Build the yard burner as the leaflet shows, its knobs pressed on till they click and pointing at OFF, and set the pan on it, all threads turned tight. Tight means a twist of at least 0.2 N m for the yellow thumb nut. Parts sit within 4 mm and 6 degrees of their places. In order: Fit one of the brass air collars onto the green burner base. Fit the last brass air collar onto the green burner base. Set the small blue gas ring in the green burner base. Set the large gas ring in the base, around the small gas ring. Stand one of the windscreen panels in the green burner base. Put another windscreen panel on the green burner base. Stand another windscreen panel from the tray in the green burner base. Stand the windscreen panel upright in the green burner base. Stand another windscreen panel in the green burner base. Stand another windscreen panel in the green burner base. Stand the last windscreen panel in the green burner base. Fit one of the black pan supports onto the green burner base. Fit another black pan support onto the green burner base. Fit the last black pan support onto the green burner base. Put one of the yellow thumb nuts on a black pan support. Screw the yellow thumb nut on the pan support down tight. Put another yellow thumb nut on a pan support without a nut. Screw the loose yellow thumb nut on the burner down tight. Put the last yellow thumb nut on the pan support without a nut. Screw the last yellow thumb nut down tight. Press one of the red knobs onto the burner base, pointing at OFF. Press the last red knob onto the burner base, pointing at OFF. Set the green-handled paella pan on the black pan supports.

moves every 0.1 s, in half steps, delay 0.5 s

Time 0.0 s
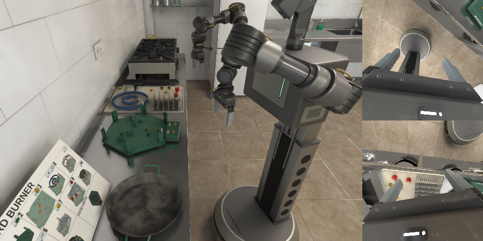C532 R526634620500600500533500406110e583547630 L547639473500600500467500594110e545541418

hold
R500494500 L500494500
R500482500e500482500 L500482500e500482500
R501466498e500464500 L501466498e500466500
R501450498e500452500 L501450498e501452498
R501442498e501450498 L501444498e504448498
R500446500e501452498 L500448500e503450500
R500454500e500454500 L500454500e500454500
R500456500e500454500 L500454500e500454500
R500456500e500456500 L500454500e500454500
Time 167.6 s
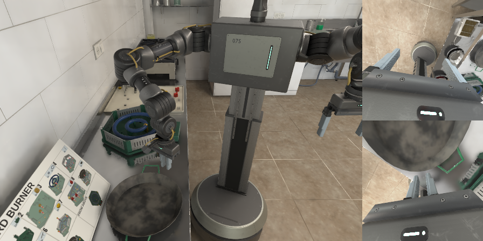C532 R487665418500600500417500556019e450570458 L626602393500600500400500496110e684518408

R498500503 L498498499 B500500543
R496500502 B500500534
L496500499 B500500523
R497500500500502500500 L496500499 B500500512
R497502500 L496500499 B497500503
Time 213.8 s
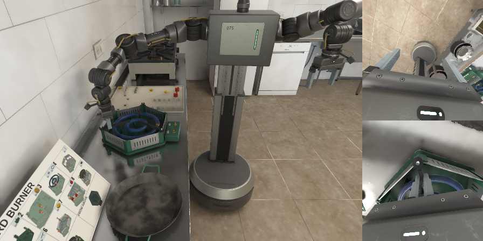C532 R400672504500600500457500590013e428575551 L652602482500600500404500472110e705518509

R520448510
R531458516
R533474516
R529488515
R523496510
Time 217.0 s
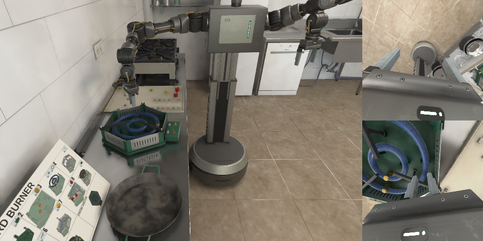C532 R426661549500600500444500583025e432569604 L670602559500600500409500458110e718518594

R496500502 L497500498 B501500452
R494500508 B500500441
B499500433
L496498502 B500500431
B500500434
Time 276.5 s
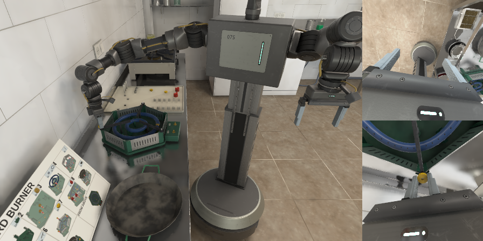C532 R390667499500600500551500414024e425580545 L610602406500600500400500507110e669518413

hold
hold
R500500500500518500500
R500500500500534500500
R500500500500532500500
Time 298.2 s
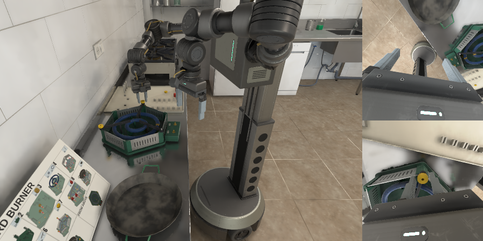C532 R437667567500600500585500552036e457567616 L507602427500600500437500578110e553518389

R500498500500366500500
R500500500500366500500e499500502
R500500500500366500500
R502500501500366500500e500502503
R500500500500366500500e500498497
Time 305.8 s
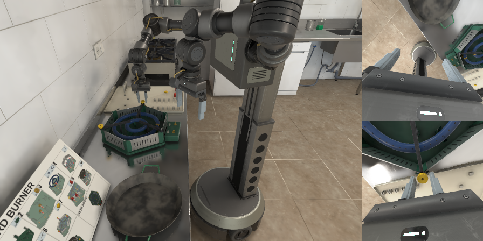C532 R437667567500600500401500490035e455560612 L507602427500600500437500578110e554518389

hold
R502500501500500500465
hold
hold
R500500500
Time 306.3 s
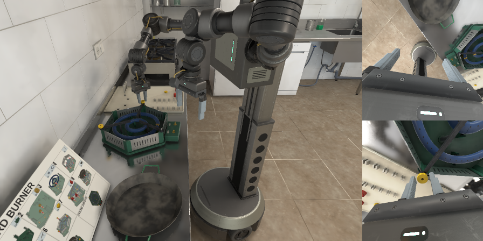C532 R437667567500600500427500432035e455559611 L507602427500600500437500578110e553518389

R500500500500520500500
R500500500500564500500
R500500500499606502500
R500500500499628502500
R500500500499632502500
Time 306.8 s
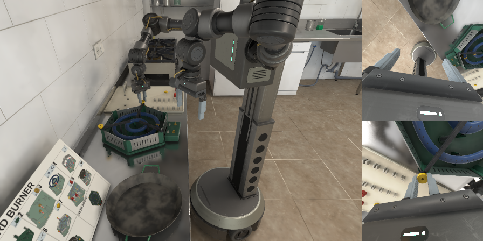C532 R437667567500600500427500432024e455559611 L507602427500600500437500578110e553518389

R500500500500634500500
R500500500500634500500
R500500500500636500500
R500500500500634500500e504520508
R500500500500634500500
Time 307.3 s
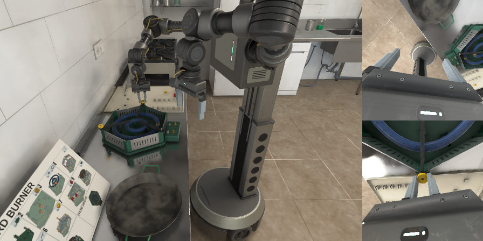C532 R437667567500600500400500496024e456562614 L507602427500600500437500578110e553518389

R500500500502634501500
R500500500502634501500
R500500500500634500500e504518505
R500500500500632500500
R500500500500634500500e500506500
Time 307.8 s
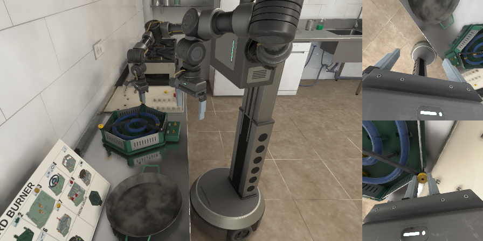C532 R437667567500600500453500588024e457569617 L507602427500600500437500578110e553518389

R500500500500634500500e500502500
R500500500500634500500
R500500500500634500500e500498500
R500500500500634500500
R500500500500634500500e496490495
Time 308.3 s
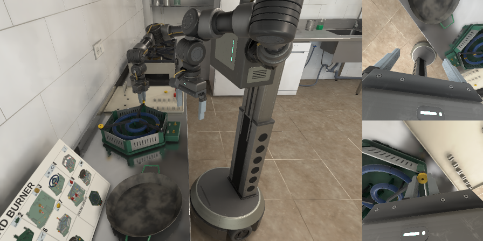C532 R437667567500600500558500581024e458574618 L507602427500600500437500578110e553518389

R500500500500634500500
R500500500500634500500e500502500
R500500500500614500500e500498500
R500500500500568500500
R500500500500526500500
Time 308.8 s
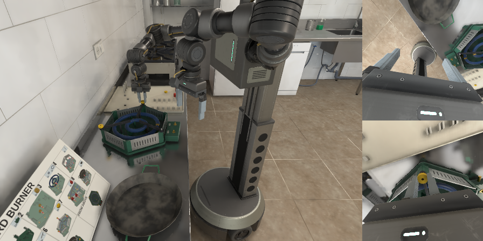C532 R437667567500600500598500482024e458574618 L507602427500600500437500578110e553518389

hold
hold
R500500500500500500511
hold
hold
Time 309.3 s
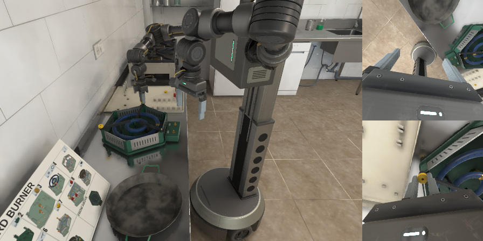C532 R437667567500600500551500414024e458574618 L507602427500600500437500578110e553518389

hold
R500500500500496500500
R500498500500460500500
R500498500500412500500e495478494
R500498500500378500500
R502500501500370500500
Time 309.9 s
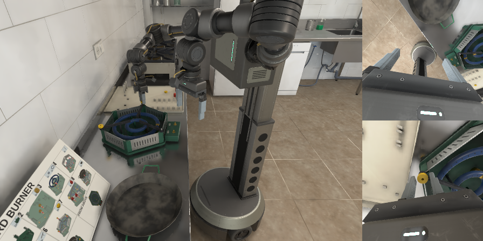C532 R437667567500600500550500413035e458574618 L507602427500600500437500578110e553518389

R502500501500366500500
R502500501500366500500e496476492
R500498500500366500500
R500498500500368500500
R500500500500366500500e495472486
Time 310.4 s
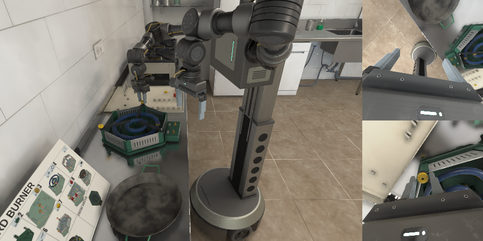C532 R436667567500600500584500446035e457571617 L507602427500600500437500578110e553518389

R500500500500366500500
R500498500500366500500
R500498500500366500500
R500500500500366500500e498490493
R500500500500368500500
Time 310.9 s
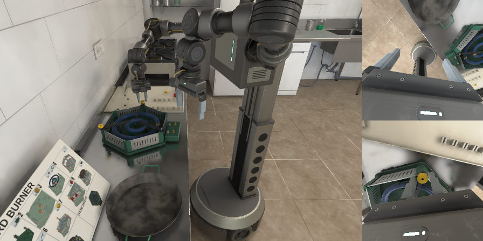C532 R437667568500600500585500552035e456566616 L507602427500600500437500578110e553518389

R500500500500366500500e500502500
R500500500500366500500
R502500501500366500500e501506506
R500500500500366500500
R502500501500368500500e500504503
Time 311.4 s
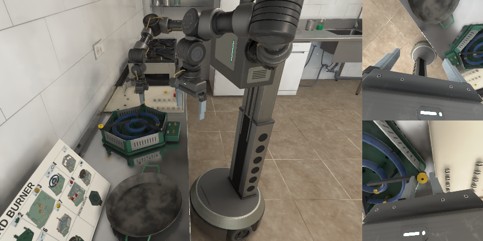C532 R437667567500600500490500599035e456560612 L507602427500600500437500578110e553518389

R500500500500366500500
R500500500500366500500e500504503
R500500500500370500500
R500498500500406500500
R500498500500454500500
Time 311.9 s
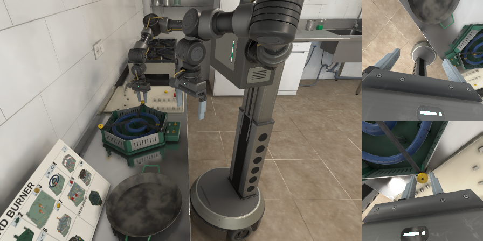C532 R437667568500600500406500534035e456560612 L507602427500600500437500578110e554518389

hold
hold
R500500500500502500465
hold
hold
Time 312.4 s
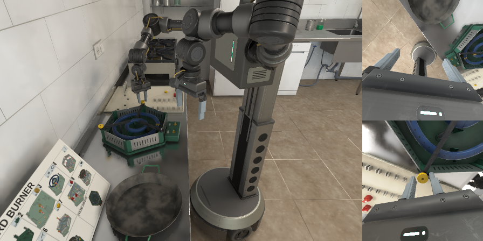C532 R437667567500600500423500436035e455559612 L507602427500600500437500578110e554518389

hold
R500500500500504500500
R500500500500540500500
R500500500500588500500
R500500500500620500500
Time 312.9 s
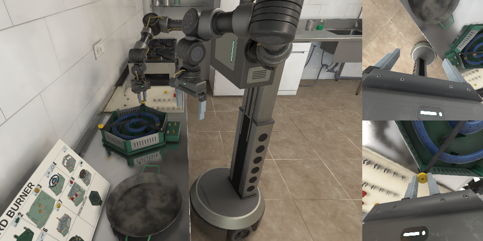C532 R437667567500600500426500432024e455559612 L507602427500600500437500578110e553518389

R500500500500630500500
R500500500500634500500
R500500500500634500500
R500500500500634500500
R500500500500634500500e504520508
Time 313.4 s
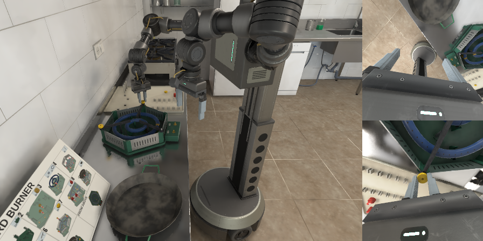C532 R437667567500600500411500454024e456561613 L507602427500600500437500578110e553518389

R500500500500634500500
R500500500500632500500
R500500500499634502500
R500500500499634502500
R500500500500634500500e504516505
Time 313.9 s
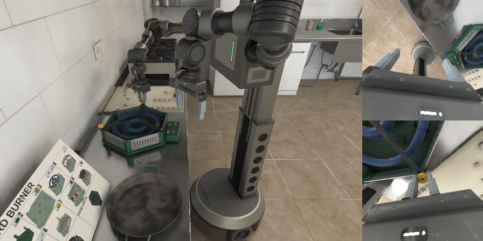C532 R437667567500600500419500559024e457567616 L507602427500600500437500578110e553518389

R500500500500634500500
R500500500500634500500e500500500
R500500500500634500500
R500500500500634500500e498490499
R500500500500634500500
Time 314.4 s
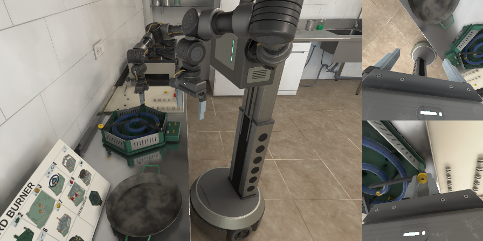C532 R437667567500600500518500598024e458573618 L507602427500600500437500578110e553518389

R500500500500632500500e500500500
R500500500500632500500e500498500
R500500500500634500500
R500500500500632500500e500498500
R500500500500594500500
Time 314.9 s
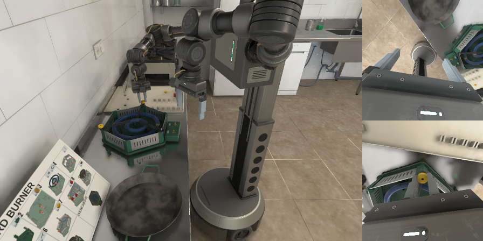C532 R437667567500600500597500526024e458574618 L507602427500600500437500578110e553518389

R500500500500546500500e498490499
hold
hold
hold
R500500500500500500511
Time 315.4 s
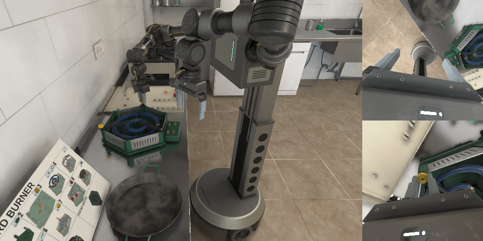C532 R437667567500600500566500425024e458574618 L507602427500600500437500578110e553518389

hold
hold
hold
R502500501500480500500
R502498501500434500500
R500498500500392500500
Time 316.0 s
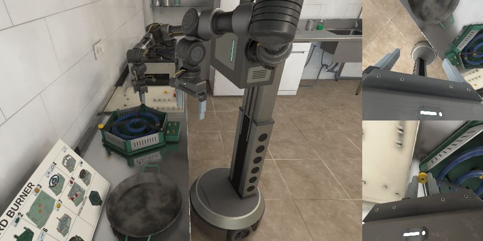C532 R437667567500600500550500413024e458573618 L507602427500600500437500578110e553518389

R500498500500372500500e495478491
R500500500500368500500
R500498500500368500500
R500500500500366500500e494474488
R500498500500366500500
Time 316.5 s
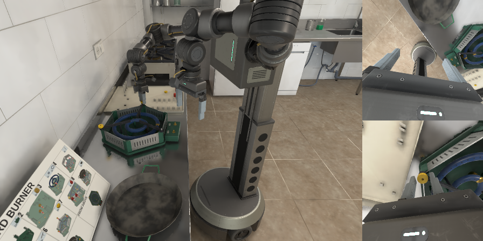C532 R437667568500600500563500423035e458573618 L507602427500600500437500578110e553518389

R500500500500366500500
R500500500500366500500
R500500500500366500500e497476488
R500500500500366500500
R500498500500368500500
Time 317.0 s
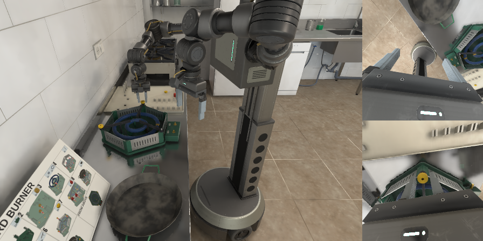C532 R437667567500600500598500521035e457567616 L507602427500600500437500578110e553518389

R500498500498366499500e498488496
R502500501500368500500e499498502
R502500501500368500500e500500500
R502502501500368500500e500502500
R500498500500366500500e500498500
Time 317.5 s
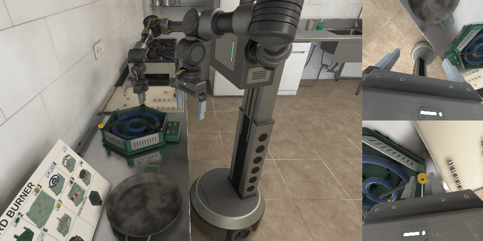C532 R437667567500600500523500597035e456562613 L507602427500600500437500578110e554519389

R500500500500366500500e500504503
R500498500500366500500
R500500500500366500500e499500502
R500500500500368500500e500502500 Le497498500
R500500500500384500500
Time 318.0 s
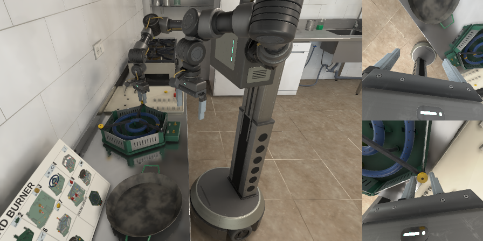C532 R437667568500600500422500563035e456560612 L507602427500600500437500578110e553518389

R500500500500430500500
hold
hold
hold
R499500502500500500465
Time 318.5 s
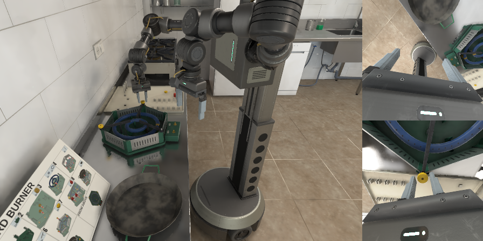C532 R437667567500600500409500458035e456560612 L507602427500600500437500578110e553518389

hold
hold
hold
R500500500500518500500
R500500500500564500500
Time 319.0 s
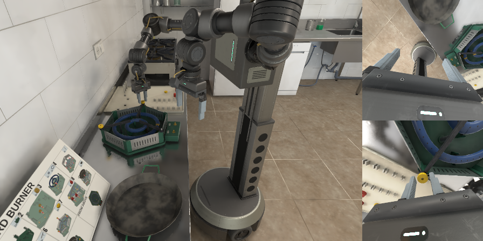C532 R437667567500600500427500432035e455559612 L507602427500600500437500578110e553518389

R500500500500606500500
R500500500500626500500
R500500500500628500500
R500500500500628500500
R500500500500632500500e502520507
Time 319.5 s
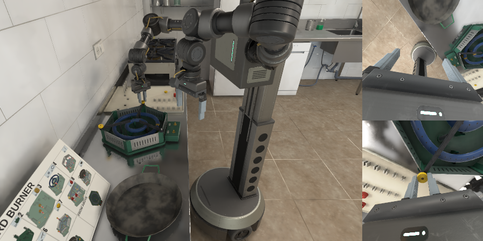C532 R437667568500600500422500438025e455559612 L507602427500600500437500578110e553518389

R500500500500632500500
R500500500500632500500
R500500500500630500500
R500500500500630500500
R500500500500630500500
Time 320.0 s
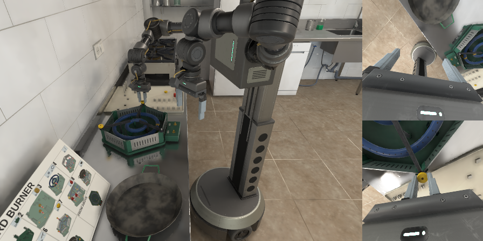C532 R437667568500600500407500536025e456565615 L507602427500600500437500578110e553518389

R499500502500630500500e504516505
R499500502500632500500
R499500502500630500500e504512505
R499500502500630500500e500504500
R499500502502630501500
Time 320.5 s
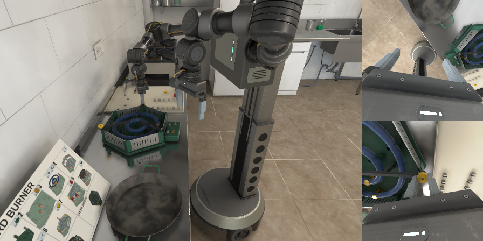C532 R437667567500600500490500599025e457571617 L507602427500600500437500578110e553518389

R499500502502630501500e500498500
R499500502502630501500e500496500
R499500502500630500500e498492499
R500500503502630501500e498494499
R500500503502630501500
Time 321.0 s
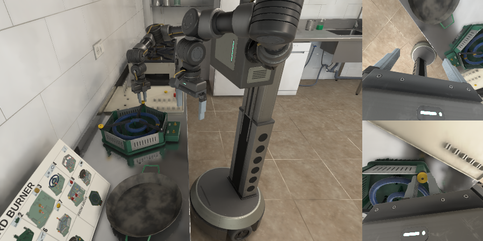C532 R437667567500600500584500555025e458574618 L507602427500600500437500578110e553518389

R500500503500612500500e500502500
R502500501500566500500
hold
R502500501500504500500
hold
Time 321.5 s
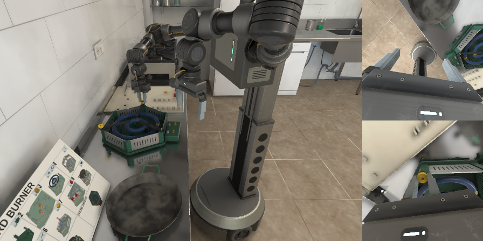C532 R437667567500600500587500451025e458574618 L507602427500600500437500578110e553518389

R502500501500502500500
R502500501500526500500
R502500501500554500500
R502500501500552500500
hold
hold
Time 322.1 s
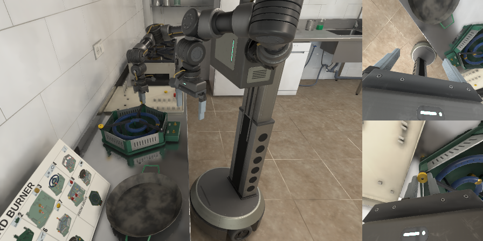C532 R436667567500600500561500420025e458574618 L507602427500600500437500578110e553518389

hold
R502500501500502500510
hold
hold
hold
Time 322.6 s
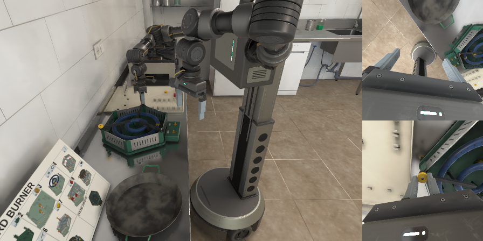C532 R436667567500600500537500407025e459576619 L507602427500600500437500578110e553518389

R500490500e497488498
R499470502e494464501
R505454516500494500507e498448516
R521460549501486498500
R534480584501470498500
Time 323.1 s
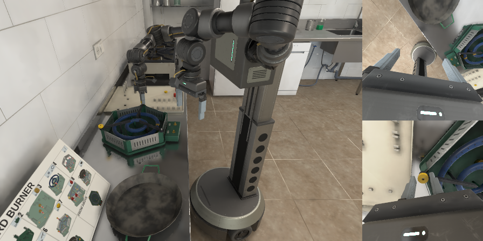C532 R437667568500600500536500407035e459576619 L507602427500600500437500578110e553518389

R543506614500452500500
R547524632500436500500
R551534638500426500500
R552534636500422500500
R551532633500420500500e581498601
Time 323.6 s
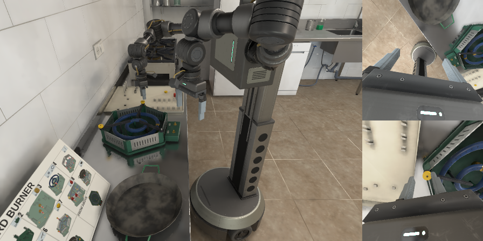C532 R439660573500600500542500409042e459568623 L507602427500600500437500578110e553518389

R551532633501418498500e585492593
R549532629500416500500
R546532624500414500500
R542528613500414500500
R539526603500418500500
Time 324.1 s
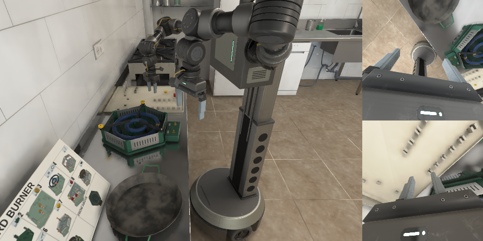C532 R450666605500600500584500445042e473569649 L507602427500600500437500578110e554518389

R536524594500430500500
R530520582500448500500
R524516567502468501500
R518512549
R513508533500496500500
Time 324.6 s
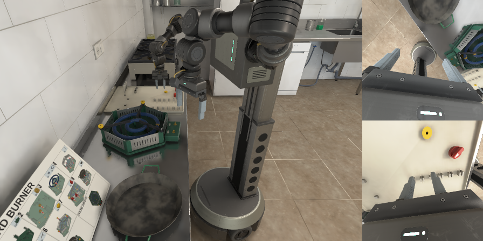C532 R461674635500600500599500513042e493568669 L507602427500600500437500578110e553518389

R509506522
R506504515
R504502511
R502500507
R502500504
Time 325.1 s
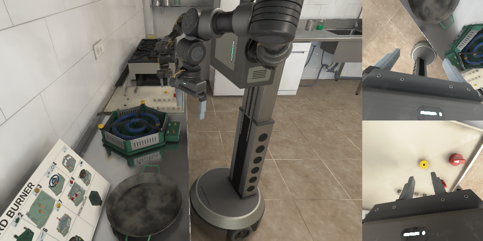C532 R467678652500600500590500543042e505567676 L507602427500600500437500578110e553518389

hold
R500500500
hold
hold
R494520501
